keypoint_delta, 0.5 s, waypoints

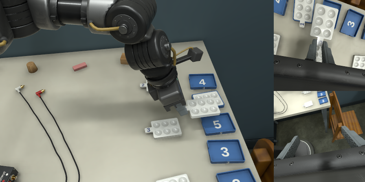R 150 254 -197, -2 68 73, 100 -3 5, 110. L 81 494 406, 38 92 4, 11 0 -99, 14. Camera 1414, -5 72 69, 100 7 0

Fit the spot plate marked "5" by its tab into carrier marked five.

R500500499 L543529486499500513503500485
